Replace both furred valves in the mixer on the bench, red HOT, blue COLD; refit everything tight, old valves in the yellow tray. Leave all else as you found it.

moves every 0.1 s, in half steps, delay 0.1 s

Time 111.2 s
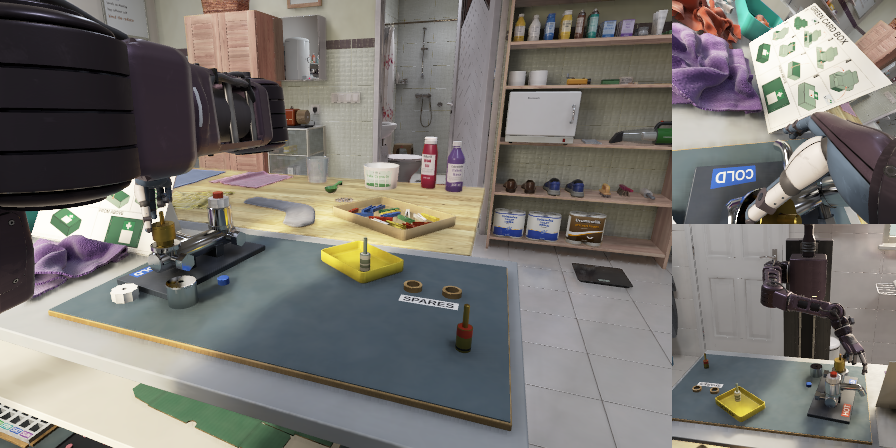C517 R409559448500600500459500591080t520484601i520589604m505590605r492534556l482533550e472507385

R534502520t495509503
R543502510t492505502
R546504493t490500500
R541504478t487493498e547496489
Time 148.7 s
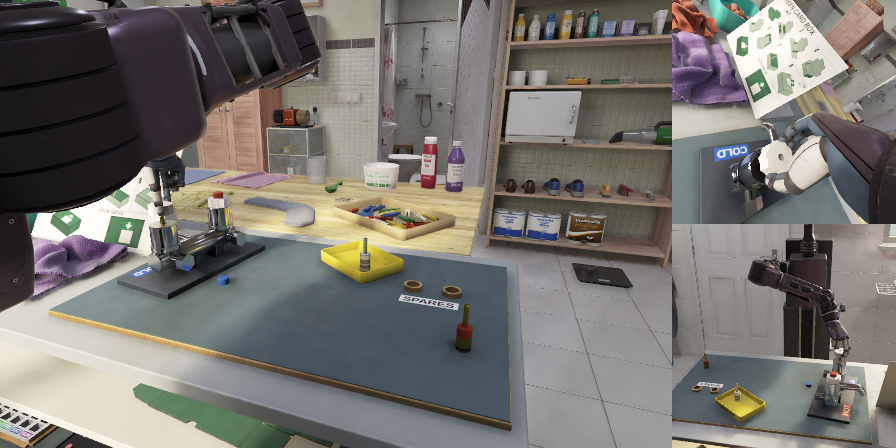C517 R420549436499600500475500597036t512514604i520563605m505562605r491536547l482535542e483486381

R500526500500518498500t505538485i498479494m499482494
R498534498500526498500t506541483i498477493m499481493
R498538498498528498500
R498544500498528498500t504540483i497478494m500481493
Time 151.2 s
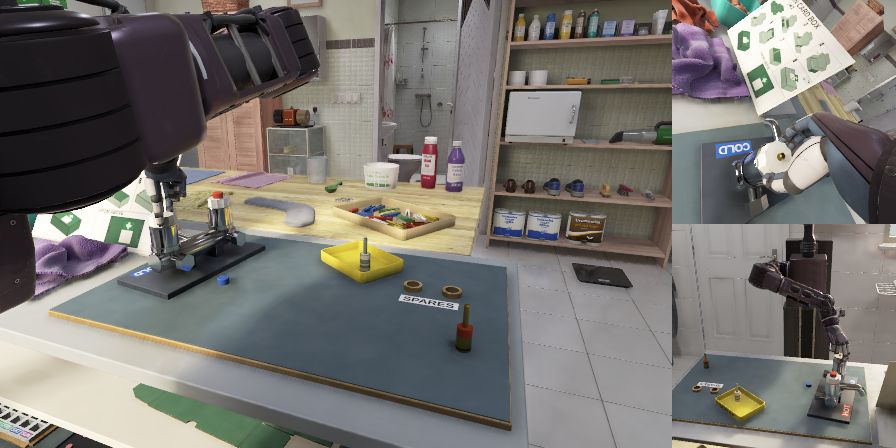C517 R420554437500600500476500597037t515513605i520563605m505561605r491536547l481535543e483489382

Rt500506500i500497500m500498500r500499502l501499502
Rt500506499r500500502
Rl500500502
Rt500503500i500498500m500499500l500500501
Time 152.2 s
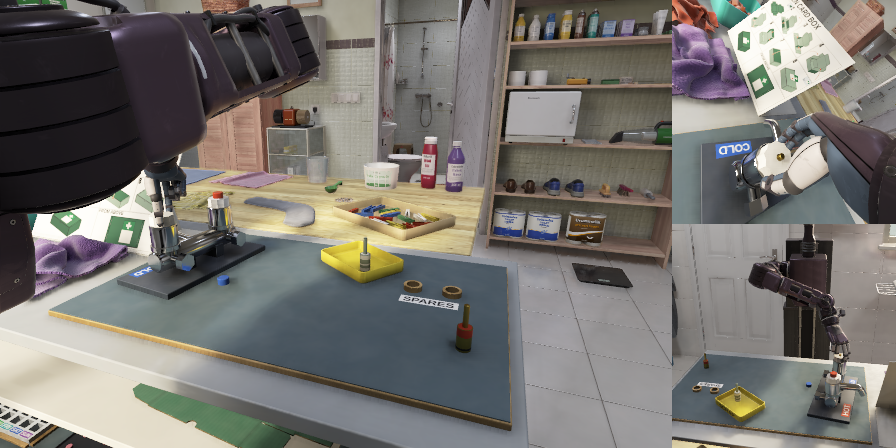C517 R420553437500600500475500597051t514506605i520571606m505570606r492534550l482534546e483487382

R515452493t498508499i500490499m500493499
R539466489t499510500i500490500m500495500
R566496483t500504500m500495500
R582534482t500504500i500498500
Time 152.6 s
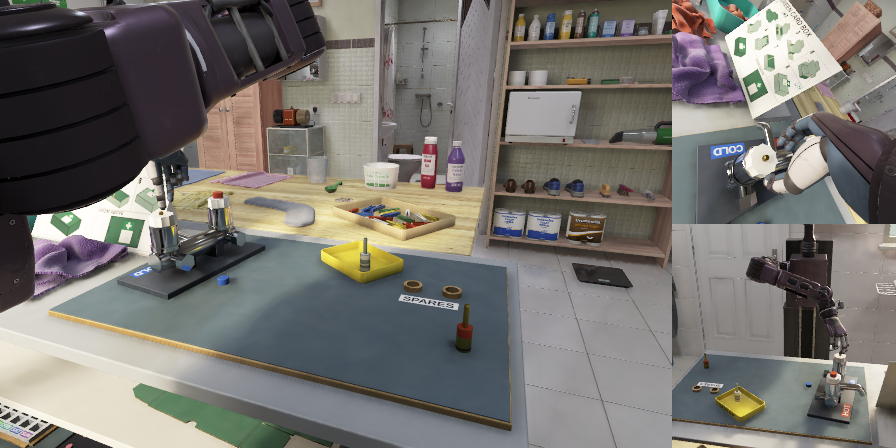C517 R423545436500600501475499597037t513514605i520563605m505565605r492534556l482533550e486483379

R584566482t500504499i500497499r500500499e567532475
R572586484t500500499i500499500m500500501r500500499
R562600484t500500499i500501500m500500501
R546600487t500499500
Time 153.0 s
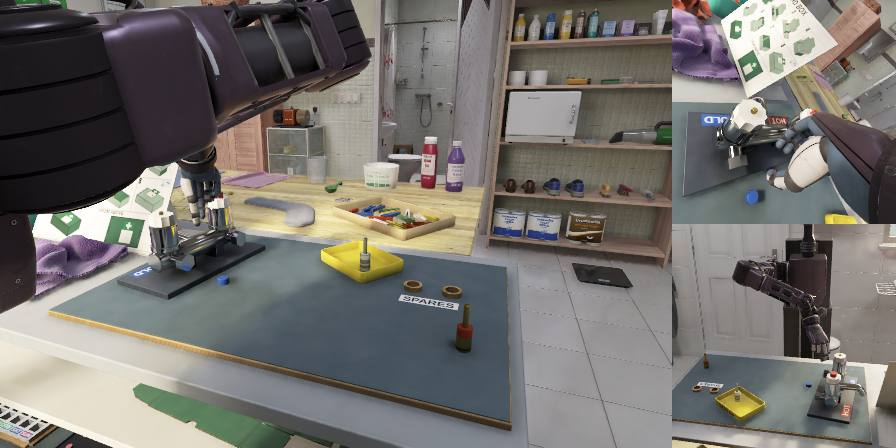C517 R440558432500600500475499597030t513518604i520560605m505561606r492534555l482533550e500492374

R533594492m500499499
R521578494m500500499e508552499
R511556496e500530502
R504532497e498518500
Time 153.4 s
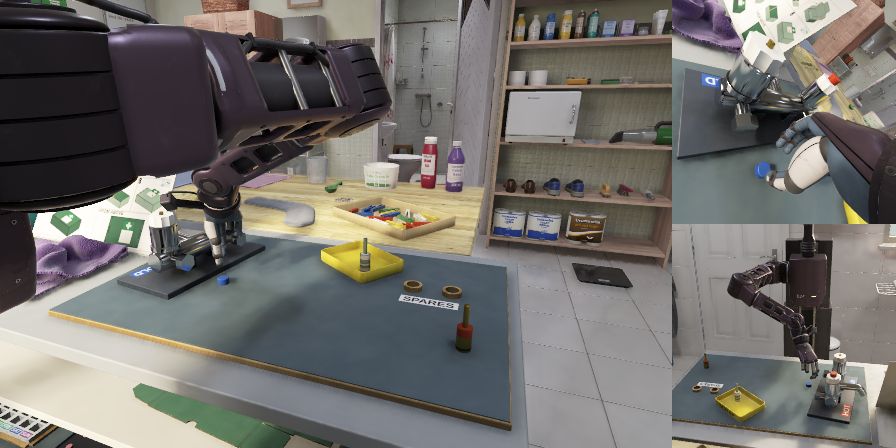C517 R447575431500600500475500597031t513517604i520561605m505561605r492534555l482533550e503502373

R500514500e500508500
Re500502500
hold
hold
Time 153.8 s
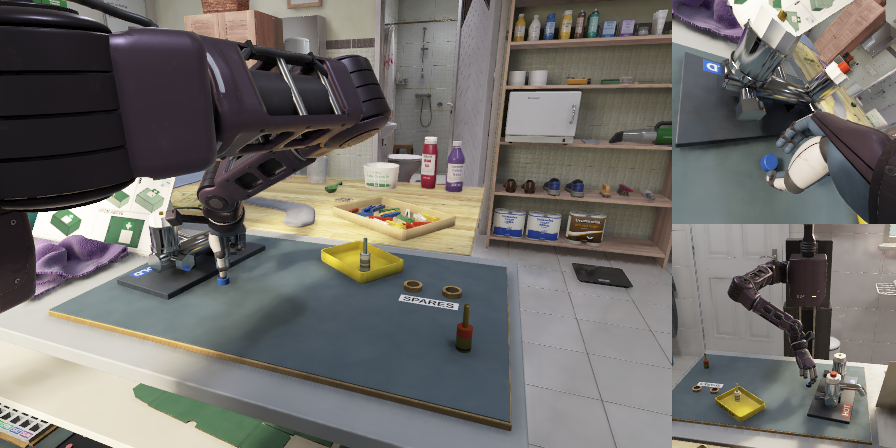C517 R447578431500600500475500597031t513517604i520561605m505561605r492534555l482533550e503503373

R495508497
R495518497t500504500i500496500m500496500
R495524497
R496522499t500504500i500496500m500496500
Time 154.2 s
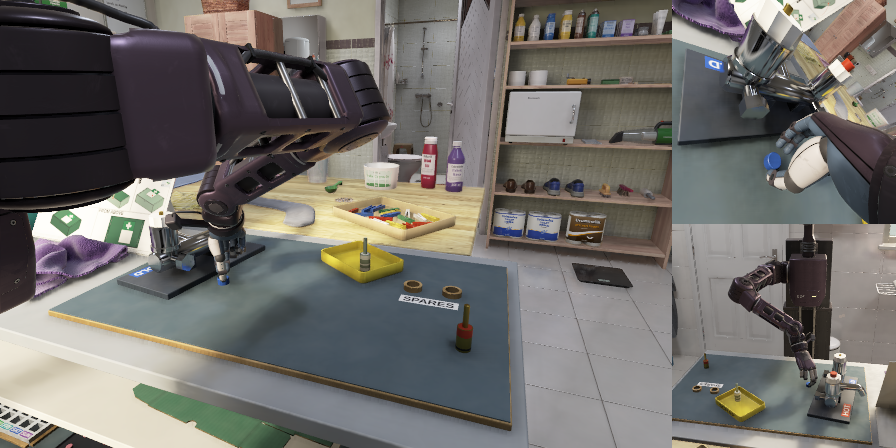C517 R447581431500600500475500597025t513520604i520558605m505558605r492534555l482533550e502505374

R496516499t500503500i500496500m500495500
Rt500503500i500496500
R498500500t500503500i500496500m500495500
Rt500504500i500495500m500495500
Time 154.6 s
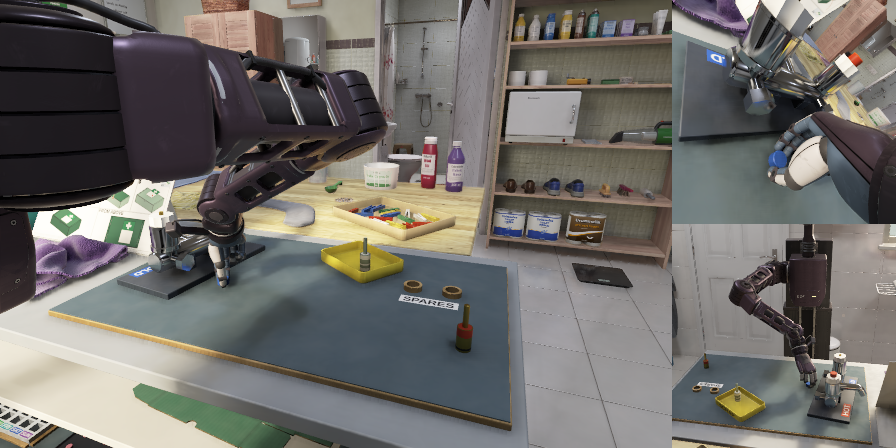C517 R447583431500600500475500597018t513523604i520554605m505554605r492534555l482533550e502507374

Rt500499500i500495500m500499500
Rt500502500i500499500m500499500
Rt500507498i499499499m500497498l500500499
Rt501512497i499497498m500495498r500500498l500500498
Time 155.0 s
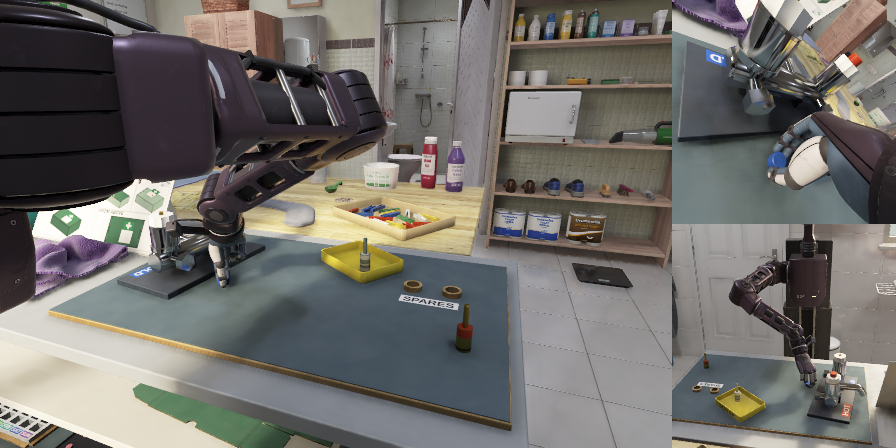C517 R447583431500600500475500597018t513522605i520552606m505552606r492534555l482533550e502507374

Rt501513496i499495498
R498490498t501512497m500494498r500500498l501500498
R498476498r500500498l501500498
R494452499r500500498
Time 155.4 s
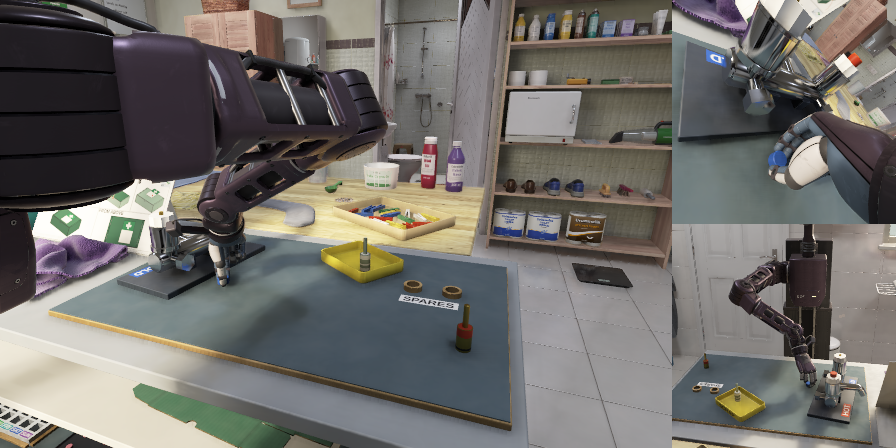C517 R447582431500600500475500597015t513524604i520552605m506552605r492534553l482533548e502506374

R490428500r500500498l500500498
R480408502
R470400504r500500498l500500498e483426505
R456398506e471426510
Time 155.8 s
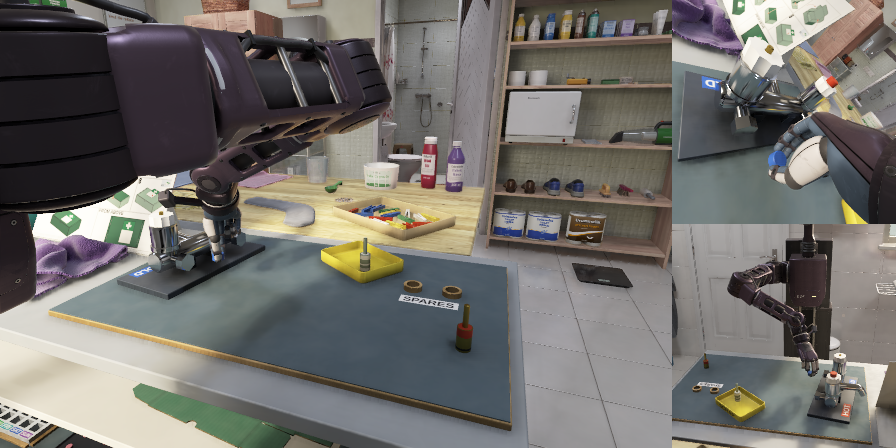C517 R445568431500600501475499597015t513524604i520552605m506552605r492533551l482533546e503499373

R445402510r500501498l500501498
R433410513
R423420515
R419440513
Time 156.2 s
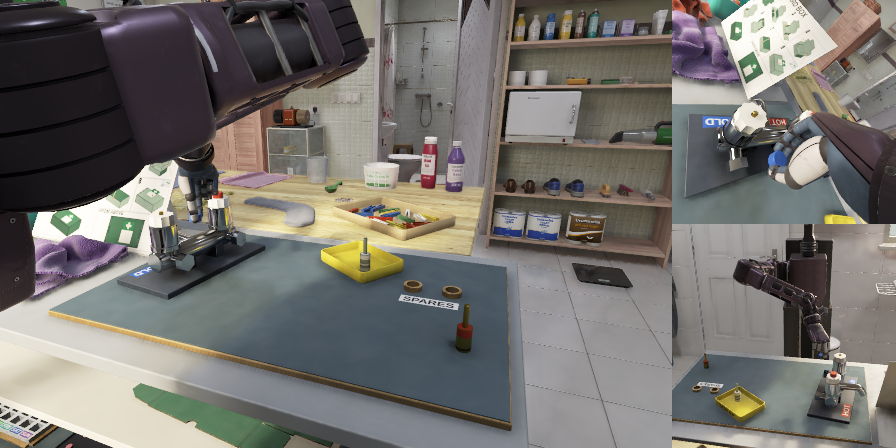C517 R435550433500600500475500597015t513524604i520552605m506552605r492534549l482534544e496486375

R423468513r500501499l500501499
R437492510e445496521
R457510508
R476514504500500500500
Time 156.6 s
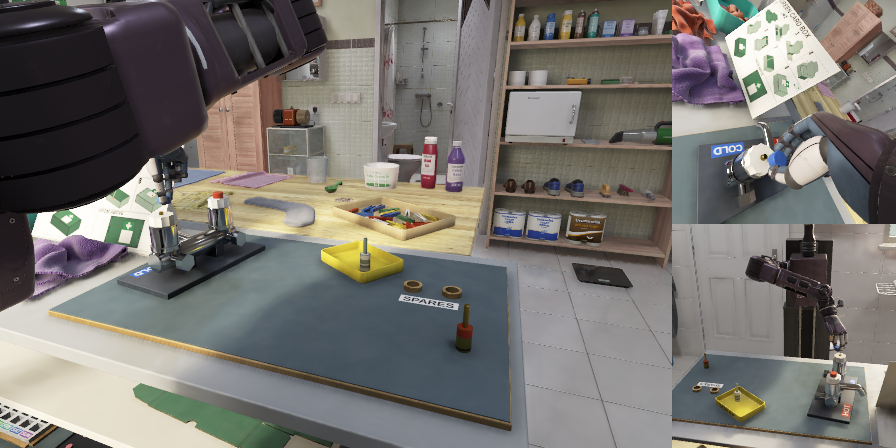C517 R420545436500600500475500597015t513524604i520552605m506552605r492535548l482535543e483482380

R490510500r499501499
hold
hold
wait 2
R500508500
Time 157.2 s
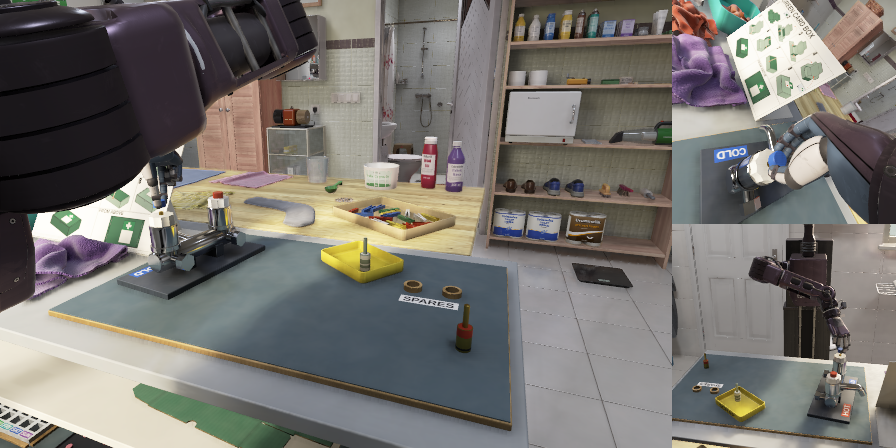C517 R419546436500600500475500597015t513524604i520552605m506552605r491536547l482535543e482483381

R500516500
R500520500
R500518500
hold
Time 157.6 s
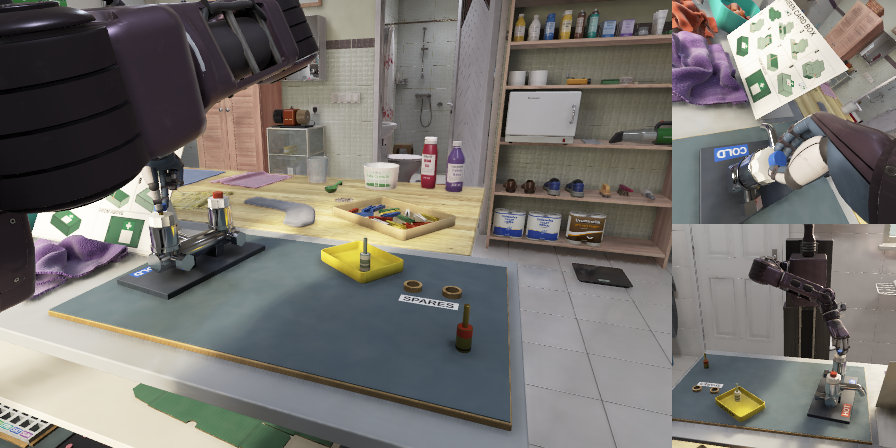C517 R420549436500600500475500597015t513524604i520552605m506552605r491536547l482535543e482485381

hold
R498500498
hold
hold
Rt500506499i500498500m499497499
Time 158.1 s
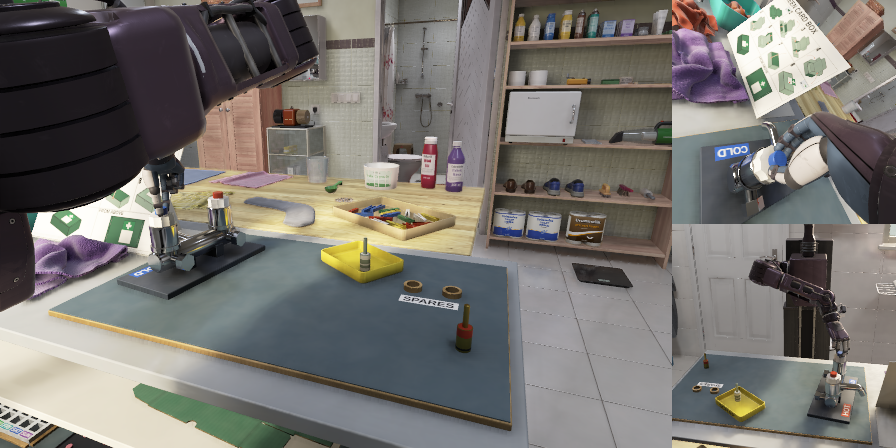C517 R420550436500600500475500597016t513523604i520552605m505552605r491536547l482535543e482486382

R498498498t501500500i500499500m500499500
Rt500498500i500502500m500502500
R500496498t500496500i500504500m501504500
R499486496t500494500i500508500m500509500r500500501l500500501
R499476494t499505500i500496500m500496500r501498509l501498507
R499480494i500495500m499495500l501498507
Rr500499506
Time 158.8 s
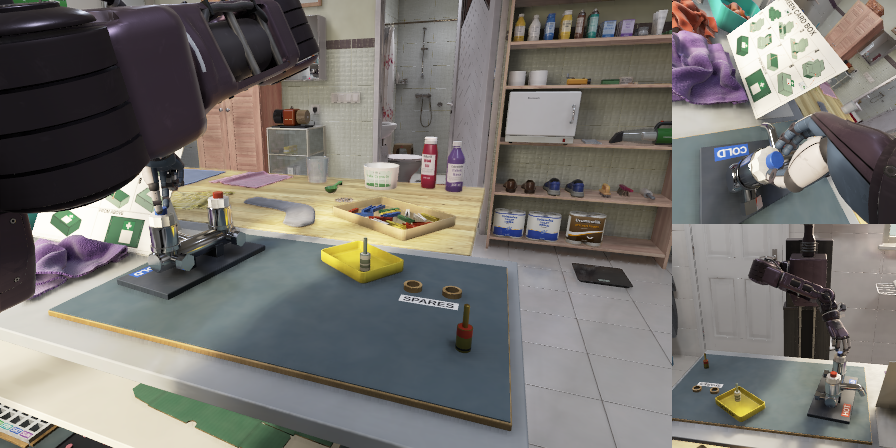C517 R420548436500600500475500597025t513519605i520557606m506557606r491535549l482534545e482484381

R497498496t500505500i500494500m500494500
Rt500504500
Rt500504500
Rt501507498i499495499m499495498
